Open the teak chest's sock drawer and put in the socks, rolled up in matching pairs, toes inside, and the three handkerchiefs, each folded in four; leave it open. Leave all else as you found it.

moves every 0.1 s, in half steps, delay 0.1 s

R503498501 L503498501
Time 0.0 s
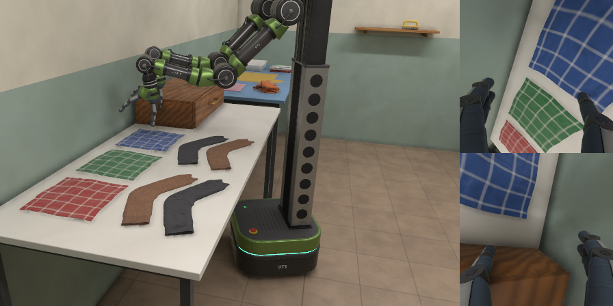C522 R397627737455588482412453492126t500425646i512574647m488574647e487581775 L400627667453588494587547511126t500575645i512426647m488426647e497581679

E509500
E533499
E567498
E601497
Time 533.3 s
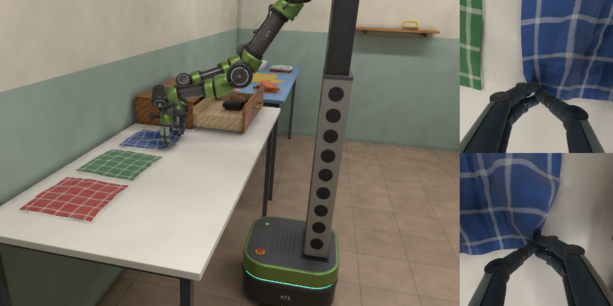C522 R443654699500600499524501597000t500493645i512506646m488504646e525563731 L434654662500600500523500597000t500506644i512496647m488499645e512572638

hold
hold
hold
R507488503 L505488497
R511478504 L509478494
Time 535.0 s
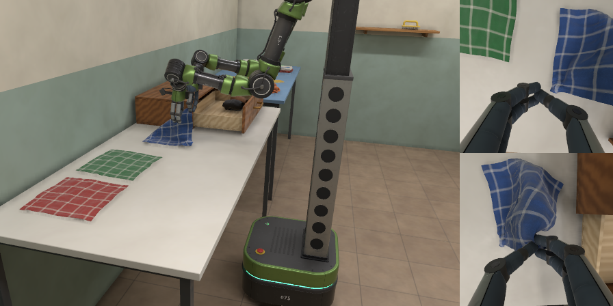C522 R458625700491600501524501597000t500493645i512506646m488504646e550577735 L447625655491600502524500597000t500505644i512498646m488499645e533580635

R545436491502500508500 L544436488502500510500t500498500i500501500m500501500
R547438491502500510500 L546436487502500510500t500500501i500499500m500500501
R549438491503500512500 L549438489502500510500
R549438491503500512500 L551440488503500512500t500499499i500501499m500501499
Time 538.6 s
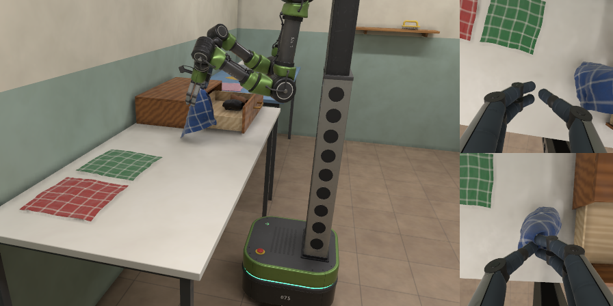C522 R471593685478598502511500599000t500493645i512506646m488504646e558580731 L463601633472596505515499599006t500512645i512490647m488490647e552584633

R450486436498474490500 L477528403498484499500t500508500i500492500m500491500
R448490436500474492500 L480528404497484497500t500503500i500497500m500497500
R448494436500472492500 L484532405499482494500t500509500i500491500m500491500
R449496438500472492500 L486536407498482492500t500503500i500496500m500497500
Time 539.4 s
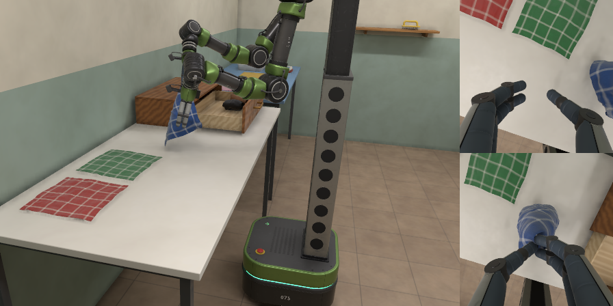C522 R454591664489599498480500598000t500493645i512506646m488504646e532565718 L457613602478598500496499600033t500526646i512476647m488476647e543582626

R486498483500492498500 L502514473t500504500
hold
hold
hold
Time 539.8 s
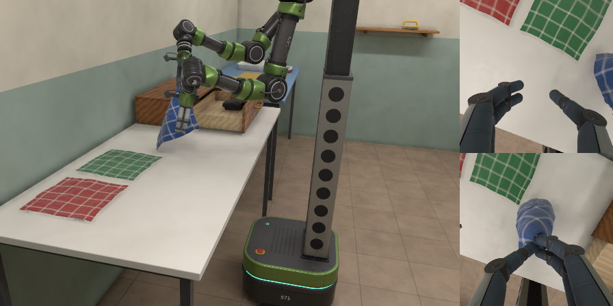C522 R451591661490599497476500597000t500493645i512505646m488504646e527560715 L456615597479598499492499600042t500530646i512472647m488471647e542582624

hold
hold
hold
L503498503
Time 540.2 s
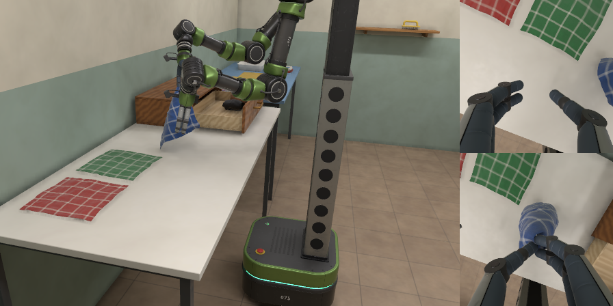C522 R451591661490599497476500597000t500493645i512505646m488504646e527560715 L456615597479598499492499600042t500530646i512471647m488471647e542582624

hold
L503498503
hold
hold
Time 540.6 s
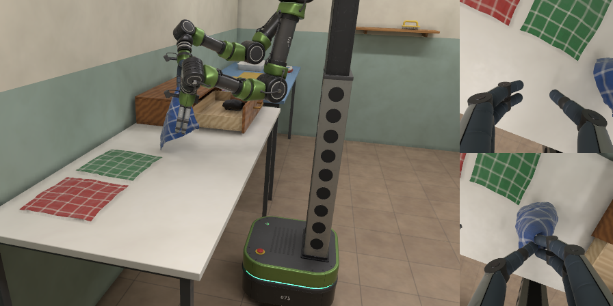C522 R451591661490599497476500597000t500493645i512505646m488504646e527560715 L456615598479598499492500600042t500530646i512471647m488471647e542582624

hold
hold
hold
hold
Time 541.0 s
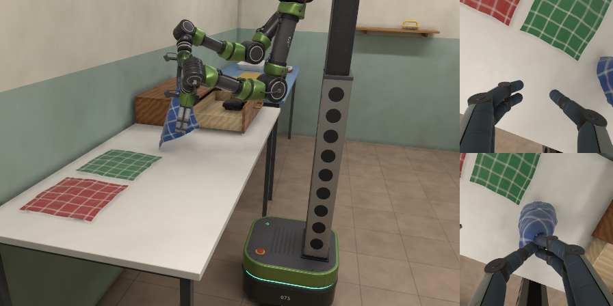C522 R451591661490599497476500597000t500493645i512505646m488504646e527560715 L456615598479598499492499600042t500530646i512471647m488471647e542582624

hold
hold
hold
hold
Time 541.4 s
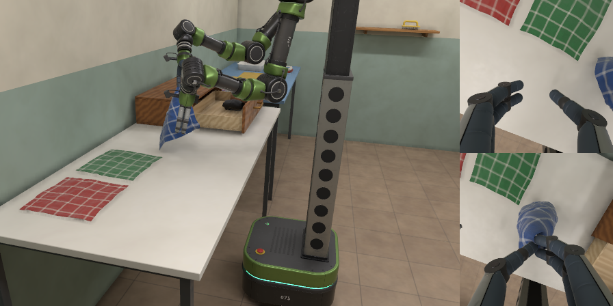C522 R451591661490599497476500597000t500493645i512505646m488504646e527560715 L456615598479598499492500600042t500530646i512471647m488471647e542582624

hold
hold
hold
hold
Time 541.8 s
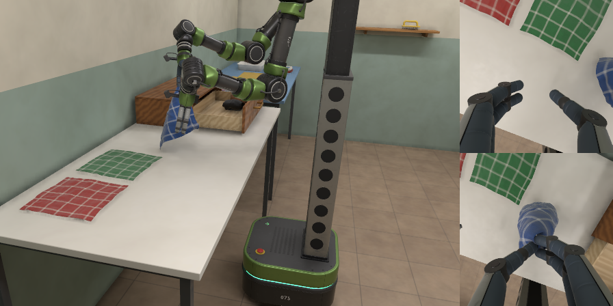C522 R451591661490599497476500597000t500493645i512505646m488504646e527560715 L456615598479598499492500600042t500530646i512471647m488471647e542582624

R507504504
R514514509
R524526513500500498500
R531534517501502496500
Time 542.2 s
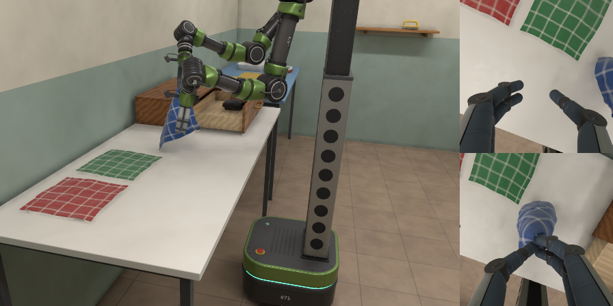C522 R452593661490599497476500597000t500493645i512505646m488504646e528561716 L456616598479598499492499600042t500530646i512471647m488471647e542582624

R536542522501502496500 L502498501
R541548525501502496500
R543550527501502496500
R545550524501504494500
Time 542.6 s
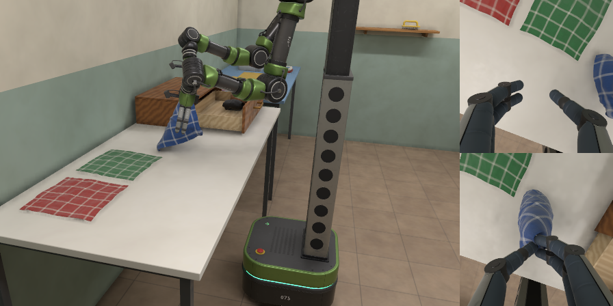C522 R457600665493600498477500597000t500493645i512505646m488504646e533565718 L456616598479598499492499600042t500530646i512471647m488471647e542582624

R545552526501504494500
R545552526501504494500
R547550526501504496500
R547548526501504496500
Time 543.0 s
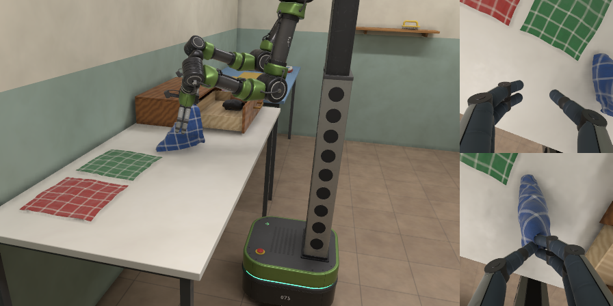C522 R465609669496600498479501598000t500493645i512506646m488504646e539570722 L456616597479598499492499600042t500530646i512471647m488471647e542582624

R549548525501506498500
R549550525501506498500
R549550525500508498500
R549548525500506498500
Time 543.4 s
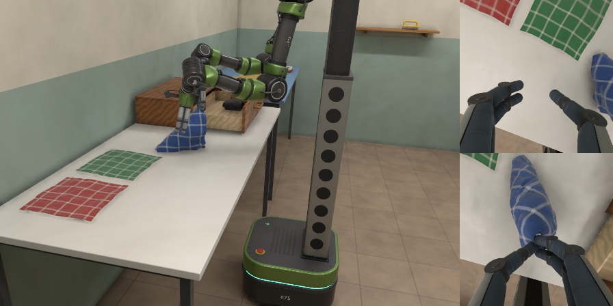C522 R472617673498600499482500598000t500493645i512505646m488504646e547575726 L456616598479598499492499600042t500530646i512471647m488471647e542582624

R549546525500508498500
R549546525501506498500
R547544524501506498500
R544540523500506498500
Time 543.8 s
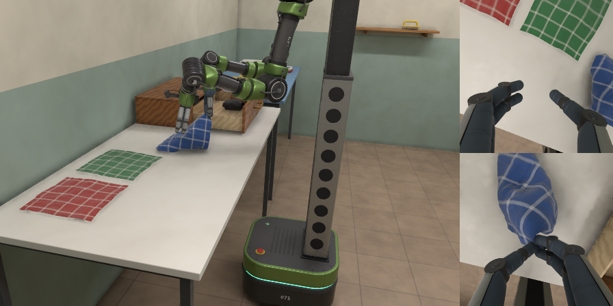C522 R480625677499600499486500599000t500493645i512506646m488504646e556579730 L456616598479598499492499600042t500530646i512471647m488471647e541582624

R537532518
R528524516500504500500
hold
R510506506
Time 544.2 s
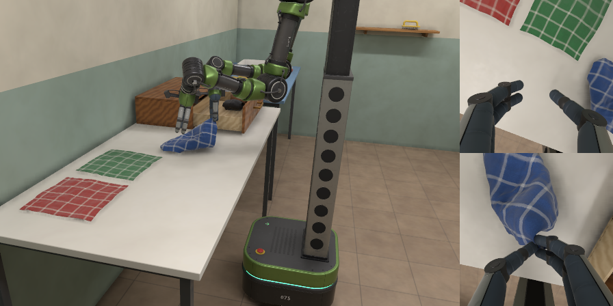C522 R486631680500600499489501599000t500493645i512506646m488504646e562581733 L456615598479598499492499600042t500530646i512471647m488471647e541582624

hold
hold
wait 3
R504486501500502500500
R506472501499504502500
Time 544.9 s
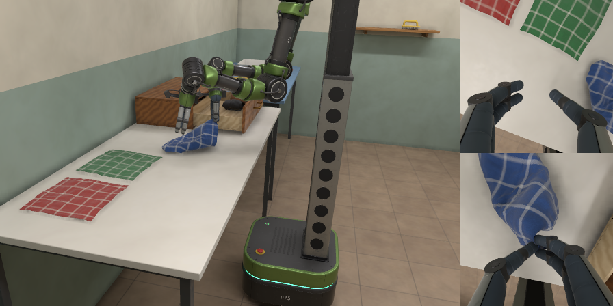C522 R486631680500600500489500599000t500493645i512506646m488504646e563581733 L456616598479598499492500600042t500530646i512471647m488471647e541582624

R512452499499506504500
R516436500499508506500
R523422501500508508500
R527414502500510508500
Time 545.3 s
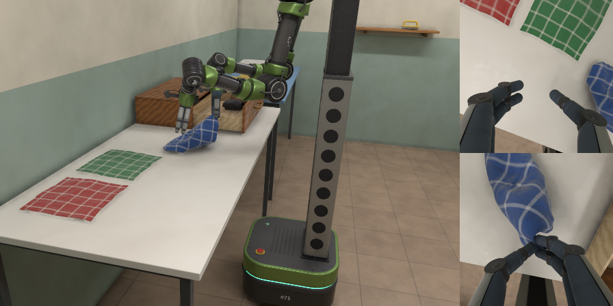C522 R487625680498600499492501600000t500493645i512506646m488504646e565582734 L456616598479598499492499600042t500530646i512471647m488471647e541582624

R531410501500512510500
R533408502500512510500
R538410505500514510500
R543412508500514508500
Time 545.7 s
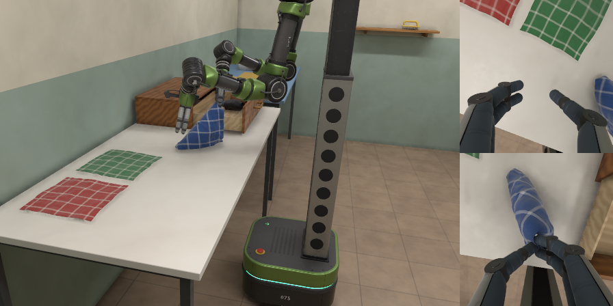C522 R492610680492600500498500600000t500493645i512506646m488504646e569582735 L456616598479598499492499600042t500530646i512471647m488471647e541582624

R546416512500514508500
R551418515500514508500
R551424517500514508500
R549434517501512506500
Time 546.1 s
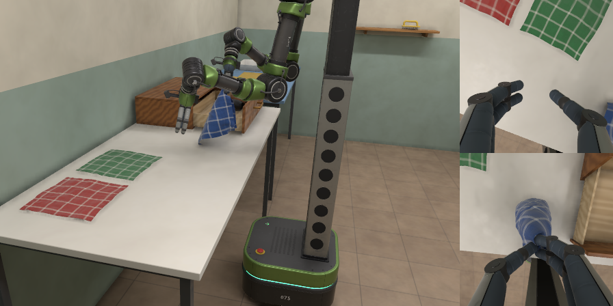C522 R499596681487599500506501600000t500493645i512506646m488504646e573583736 L456616598479598499492499600042t500530646i512471647m488471647e541582624

R542448515501510506500
R532462513
R521476510500504502500
hold
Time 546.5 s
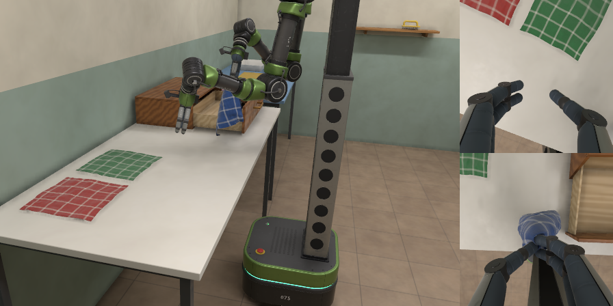C522 R506586684483599501513501599000t500493645i512506646m488504646e576583737 L456615598479598499492499600042t500530646i512471647m488471647e541582624

hold
hold
hold
hold
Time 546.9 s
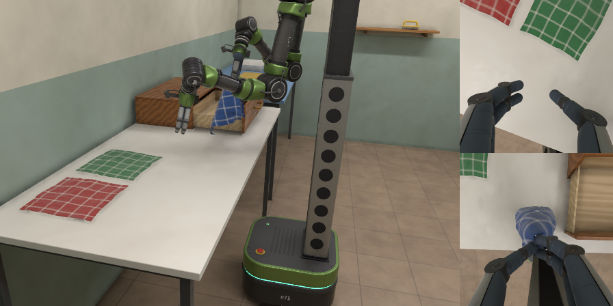C522 R507585684483599502513501599000t500493645i512506646m488504646e576583737 L456616598479598499492499600042t500530646i512471647m488471647e541582624

hold
hold
hold
hold
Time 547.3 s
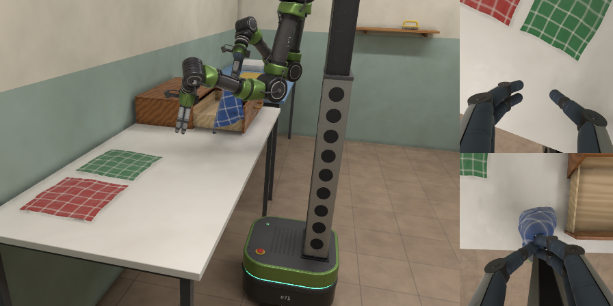C522 R507585684483599502513500599000t500493645i512506646m488504646e576583737 L456616598479598499492500600042t500530646i512471647m488471647e541582624

hold
hold
hold
hold
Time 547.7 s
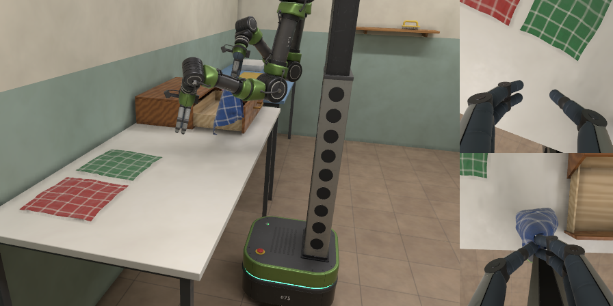C522 R507585684483599502513500599000t500493645i512506646m488504646e576583737 L456616598479598499492499600042t500530646i512471647m488471647e541582624

hold
hold
hold
hold
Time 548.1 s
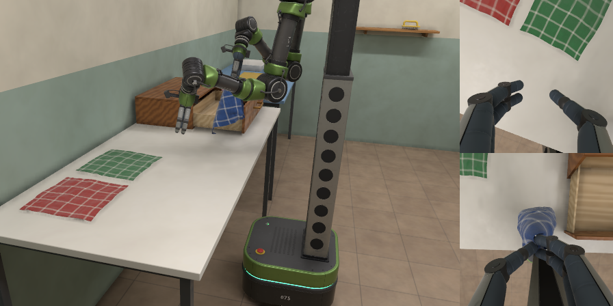C522 R507585684483599502513500599000t500493645i512506646m488504646e576583737 L456616598479598499492499600042t500530646i512471647m488471647e541582624

hold
hold
hold
hold
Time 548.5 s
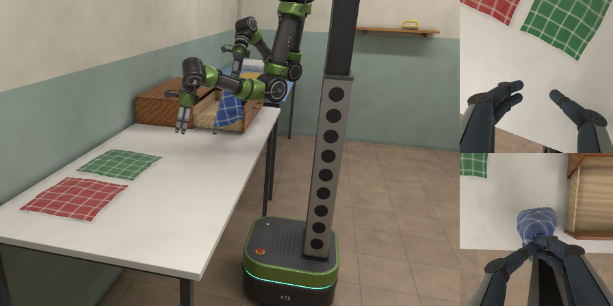C522 R507585684483599502513500599000t500493645i512506646m488504646e576583737 L456616598479598499492499600042t500530646i512471647m488471647e541582624

hold
hold
hold
hold
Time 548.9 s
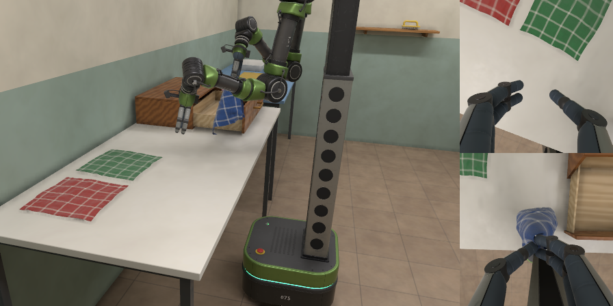C522 R507585684483599502513500599000t500493645i512506646m488504646e576583737 L456616598479598499492499600042t500530646i512471647m488471647e541582624

hold
hold
hold
hold
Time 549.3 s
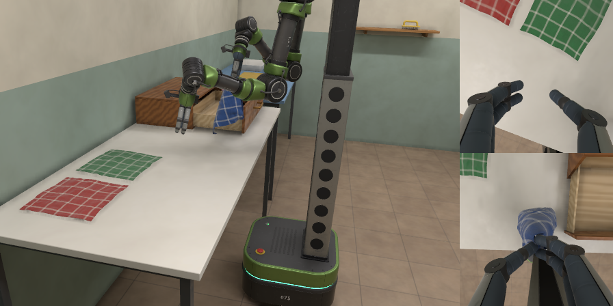C522 R507585684483599502513500599000t500493645i512506646m488504646e576583737 L456616598479598499492499600042t500530646i512471647m488471647e541582624

hold
hold
hold
hold
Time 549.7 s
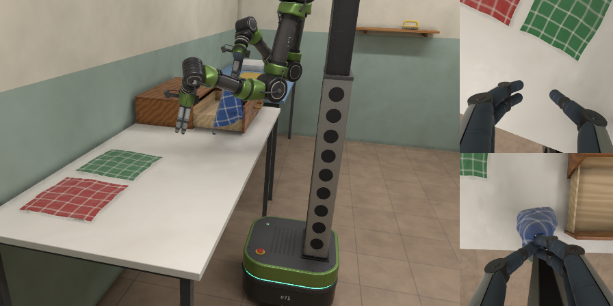C522 R507585684483599502513500599000t500493645i512506646m488504646e576583737 L456616598479598499492499600042t500530646i512471647m488471647e541582624

R497498486500498500500 L503498493
R491496471500496500500 L503500485500498500500
R483492446500492500500 L501500471500496500500
R477490427500488498500 L501500461500492500500
